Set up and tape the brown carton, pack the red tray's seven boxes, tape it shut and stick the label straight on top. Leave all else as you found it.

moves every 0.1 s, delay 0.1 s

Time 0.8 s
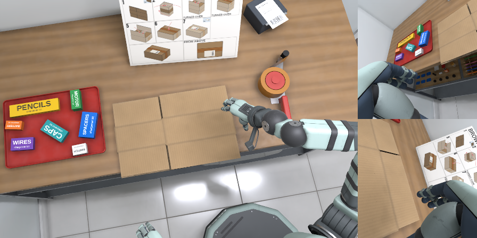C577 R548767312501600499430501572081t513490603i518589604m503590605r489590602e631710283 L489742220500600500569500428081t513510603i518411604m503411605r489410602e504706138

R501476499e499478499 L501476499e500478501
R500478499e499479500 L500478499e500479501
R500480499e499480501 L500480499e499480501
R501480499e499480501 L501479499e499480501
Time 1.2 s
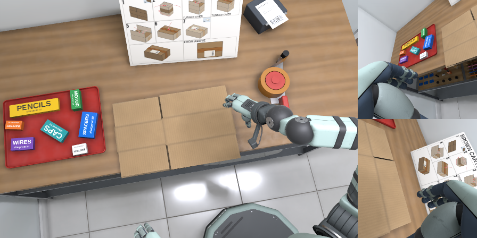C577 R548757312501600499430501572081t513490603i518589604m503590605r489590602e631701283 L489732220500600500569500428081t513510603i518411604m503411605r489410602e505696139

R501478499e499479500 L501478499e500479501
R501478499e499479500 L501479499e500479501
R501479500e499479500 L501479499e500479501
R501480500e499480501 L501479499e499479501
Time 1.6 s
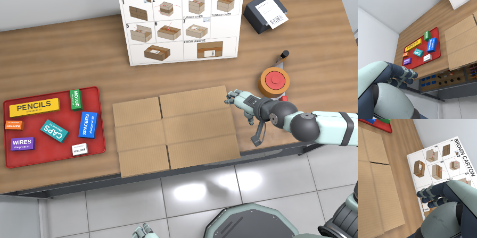C577 R548748312501600499430501572081t513490603i518589604m503590605r489590602e631692283 L489723220500600500569500428081t513510603i518411604m503411605r489410602e505687139

R500478499e499479501 L501478500e500479501
R501479499e499480501 L500480500e499479501
R501479499e499479501 L501479499e499479501
R501479499e499479501 L501478499e499479501
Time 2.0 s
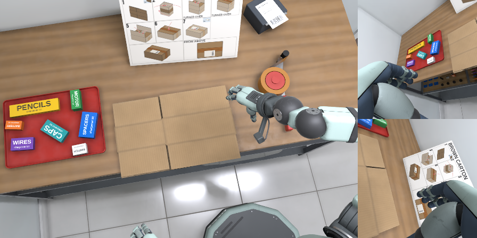C577 R548740312501600499430501572081t513490603i518589604m503590605r489590602e631683283 L489715220500600500569500428081t513510603i518411604m503411605r489410602e505678139

R501478499e499479500 L501478499e499479501
R501478499e499479500 L501478499e500479501
R501479499e499479500 L501479499e500479501
R501479499e498480501 L501479499e499479501
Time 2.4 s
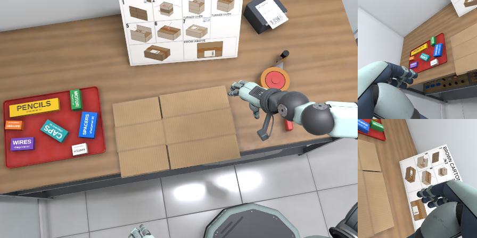C577 R548730312501600499430501572081t513490603i518589604m503590605r489590602e631673283 L489705220500600500569500428081t513510603i518411604m503411605r489410602e505669139

R500478499e498479500 L501478499e499479501
R500479499e498479500 L501479499e499479501
R501479499e499480501 L501480499e499479501
R501482499e499481502 L501483499e498480500
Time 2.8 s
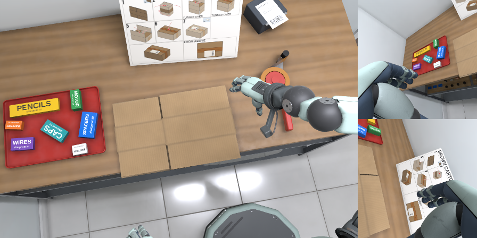C577 R547721312501600499430501572081t513490603i518589604m503590605r489590602e631664283 L489696220500600500569500428081t513510603i518411604m503411605r489410602e505660139

R501486499e499483502 L501486499e497483500
R501491499e499490501 L501491499e498490501
Le499496501
hold
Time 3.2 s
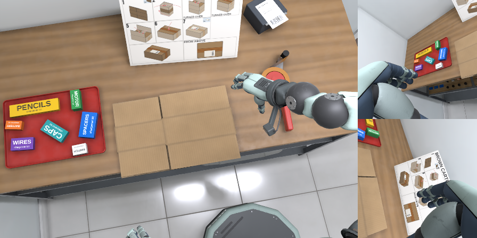C577 R548716312501600499430501572081t513490603i518589604m503590605r489590602e631657283 L489691220500600500569500428081t513510603i518411604m503411605r489410602e504653138

hold
hold
Lt504498501i500498499
Lt528480501i501489495m500493499r500498499
Lt548454491i503481490m500482495r499490496
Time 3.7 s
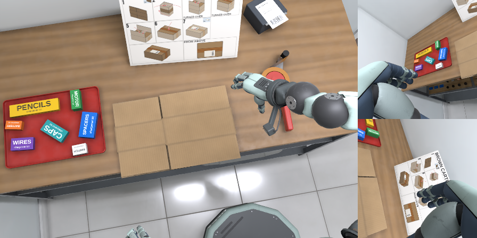C577 R548716312501600499430501572081t513490603i518589604m503590605r489590602e631657283 L489691220500600500569500428081t515509604i518411604m503410605r489410602e504653138

Lt545432474i504472480m500473490r497480490
Lt514425461m500474487r497477487
Lt488443467i502488489m500479486r497480485
Li501495494r498488489
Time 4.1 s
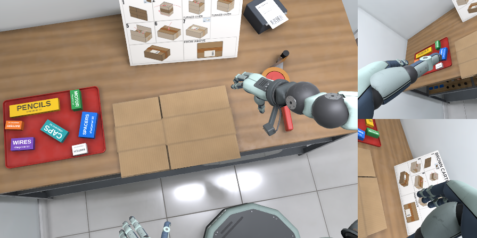C577 R548716312501600499430501572081t513490603i518589604m503590605r489590602e631657283 L489691220500600500569500428048t568446582i521386589m503384596r487391593e504653138

Lt490489493i501496496m500494494r499493493
Lt493495498
Rt504502501i500502499
Rt528520501i501511495m500507499r500503499 Li500498497
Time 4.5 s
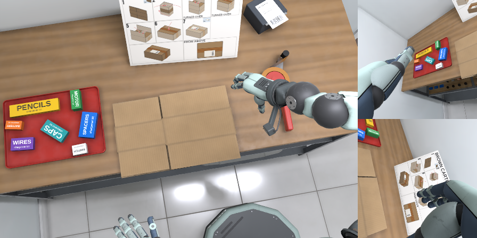C577 R548716312501600499430501572081t513490603i518589604m503590605r489590602e631657283 L489691220500600500569500428025t549414563i522381584m503372586r485378582e504653138

Rt548546491i503519490m500518495r499510496 Lt499499499i500498497
Rt545568474i504528480m500527490r497520490
Rt514575461m500526487r497523486
Rt488557467i502512489m500520486r497518488
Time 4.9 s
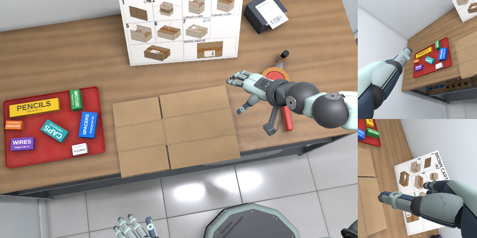C577 R548716312501600499430501572057t566542589i521611592m503612599r488605596e631657283 L489691220500600500569500428024t547413562i522381584m503372586r485378582e504653138

Rt481532481i501505494r498512489
Rt491511493i501504496m501506494r499507493
Rt493504498
Rm500502498 B501502497
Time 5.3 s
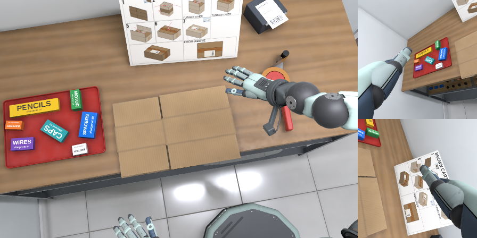C577 R548716312501600499430501572025t551585563i522618585m504627587r485621583e631657283 L489691220500600500569500428024t547413562i522381584m503372586r485378582e504653138

Rt497502499i500502497m500501499 B506509488
Ri500502497 B512519474
R497500499 B519529461
B525537450
